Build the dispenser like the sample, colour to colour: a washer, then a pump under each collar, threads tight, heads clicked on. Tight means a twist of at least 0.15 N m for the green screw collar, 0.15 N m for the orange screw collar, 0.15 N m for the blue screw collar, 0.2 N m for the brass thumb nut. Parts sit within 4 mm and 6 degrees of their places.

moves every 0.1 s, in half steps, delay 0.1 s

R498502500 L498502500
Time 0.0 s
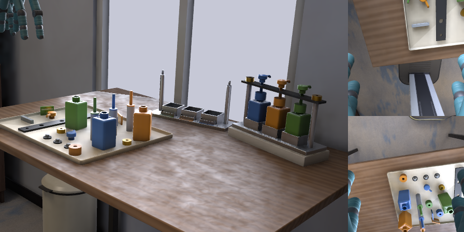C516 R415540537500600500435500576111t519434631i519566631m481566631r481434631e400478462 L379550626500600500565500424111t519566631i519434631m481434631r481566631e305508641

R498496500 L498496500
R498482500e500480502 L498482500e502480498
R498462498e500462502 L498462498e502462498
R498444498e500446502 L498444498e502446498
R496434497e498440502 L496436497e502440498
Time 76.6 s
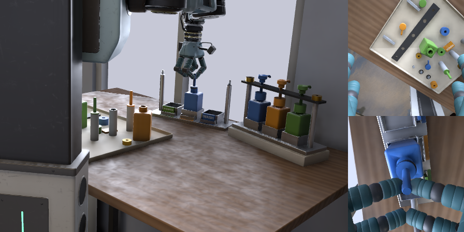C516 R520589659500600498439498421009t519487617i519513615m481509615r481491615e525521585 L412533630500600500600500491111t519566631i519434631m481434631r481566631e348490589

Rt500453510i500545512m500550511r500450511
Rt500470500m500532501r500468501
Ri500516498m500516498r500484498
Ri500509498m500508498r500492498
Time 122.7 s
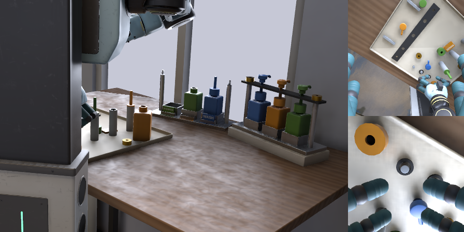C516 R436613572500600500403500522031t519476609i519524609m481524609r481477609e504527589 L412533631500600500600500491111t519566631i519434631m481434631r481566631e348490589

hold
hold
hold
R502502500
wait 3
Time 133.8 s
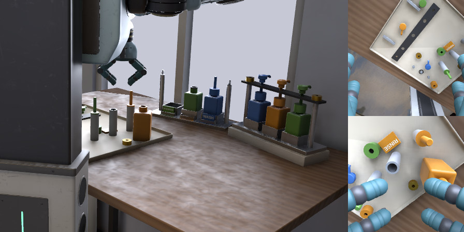C516 R463584594501600501600499500032t519476609i519525610m481524609r481476609e535510580 L412533631500600500600500491111t519566631i519434631m481434631r481566631e348490589

R403514408498546502500e416510545
R431516435498532502500
R462512462
R483508481500508502500
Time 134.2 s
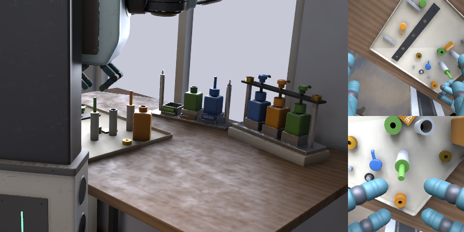C516 R450586582501600500598499479032t519476609i519525610m481524609r481476609e523511586 L411533631500600500600500491111t519566631i519434631m481434631r481566631e349491589

hold
hold
hold
R500520498t500505500i500495500m500495500r500505500
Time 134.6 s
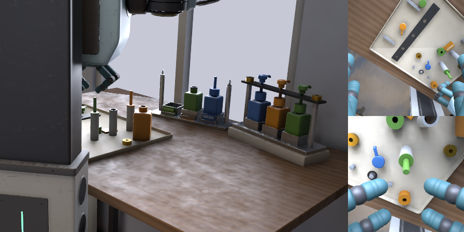C516 R450587582500600500598500478032t519476609i519525610m481524609r481476609e523512586 L412533631500600500600500491111t519566631i519434631m481434631r481566631e348491589

R500536498
R500550498
R502550498t500502499i500497498m500497498r500503498
R502544498t500501500i500499500m500499500r500501500
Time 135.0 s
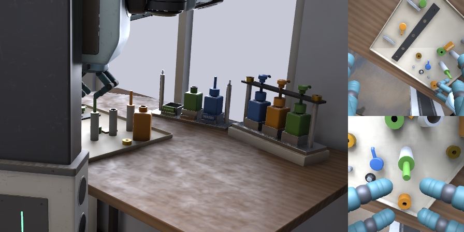C516 R450593582500600500598500478023t519481609i519520609m481519609r481481609e522515587 L412533631500600500600500491111t519566631i519434631m481434631r481566631e348491589

R503536496
hold
hold
R500506498
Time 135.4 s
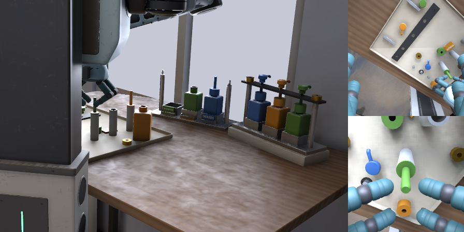C516 R450597581500600500598500478022t519481609i519519609m481519609r481481609e521517587 L412533631500600500600500491111t519566631i519434631m481434631r481566631e348491589

hold
hold
hold
Rt500505500i500495500m500495500r500505500
R500500500
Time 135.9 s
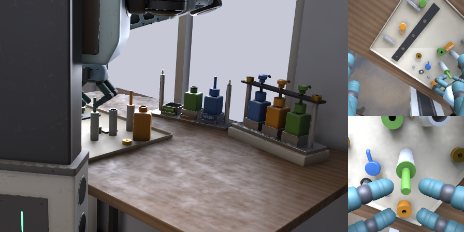C516 R450597581500600500598500478020t519482609i519519609m481518609r481482609e521517587 L412533631500600500600500491111t519566631i519434631m481434631r481566631e348491589

Rt500505500i500495500m500495500r500505500
Rt500505500i500495500m500495500r500505500
Rt500505500i500495500m500495500r500505500
Rt500505500i500495500m500495500r500505500
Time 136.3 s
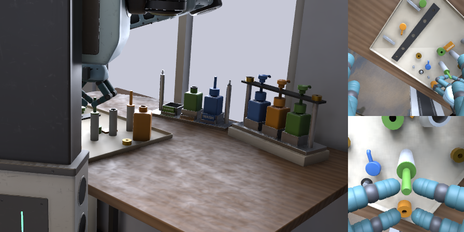C516 R450597582500600500598500478006t519489609i519512610m481511609r481489609e521517587 L412533631500600500600500491111t519566631i519434631m481434631r481566631e348491589

Rt500501500i500499500m500495500r500505500
Rt500499500i500500499m500495500r500505500
Rt500501500i500499499m500497500r500503500
Rt500503498i500495497m500498498r500502498
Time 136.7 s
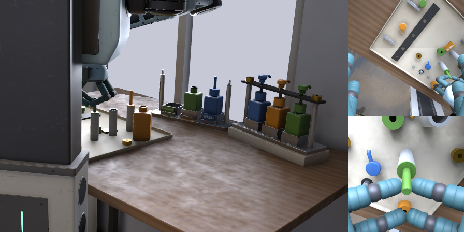C516 R450597582500600500598500478006t519489610i519512610m481507609r481493609e521517587 L412533631500600500600500491111t519566631i519434631m481434631r481566631e348491589

Rt500505496i500492495m500496495r500504495
Rt500506496i500490494m500494494r500506494
R502490498i500491494
R502468498
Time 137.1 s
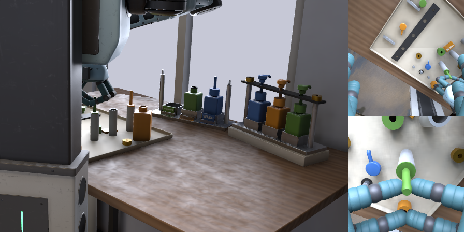C516 R450597582500600500598500478003t519491608i519511609m481506607r481494607e521517587 L412533631500600500600500491111t519566631i519434631m481434631r481566631e348491589

R500444498
R500428498i500493496m500496498r500504498
R500418498t500504498i500494496m500497498r500503498
R500416498i500493495m500496497r500504497
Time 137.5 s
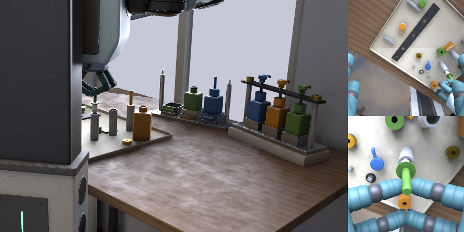C516 R450587582500600500598500478003t519491609i519511609m481506607r481494607e523512586 L412533631500600500600500491111t519566631i519434631m481434631r481566631e348491589

R511416508500504500500t500505497i500492495
R528418525498510500500i500492494m500495496r500505496
R553424551498518500500
R579436577498526500500
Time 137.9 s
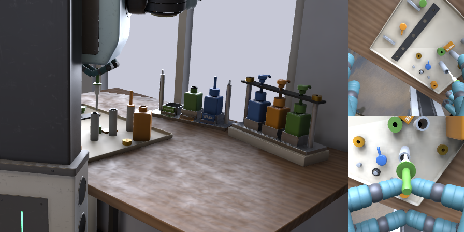C516 R453573585500600500597500474003t519491609i519511609m481506607r481494607e529506583 L411533631500600500600500491111t519566631i519434631m481434631r481566631e348491589

R597448594500530500500
R609460606500534498500e571484448
R612468609500536498500e562488451
R614474611500538498500e547490459
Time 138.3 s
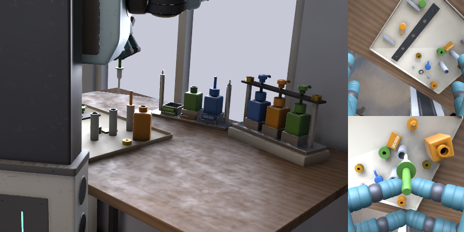C516 R469566601499600500591500458003t519491609i519511609m481506607r481494607e540503575 L412533631500600500600500491111t519566631i519434631m481434631r481566631e348491589

R614478613500538498500
R616482613502538498500
R616486613502536498500
R616490613502538498500
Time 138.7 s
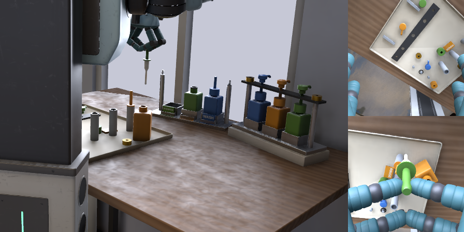C516 R487562619499600499580500440003t519491609i519511609m481506607r481494607e546503570 L412533631500600500600500491111t519566631i519434631m481434631r481566631e348491589

R616496613500538498500
R616500613502538498500
R614506613502536498500
R612514611503536496500
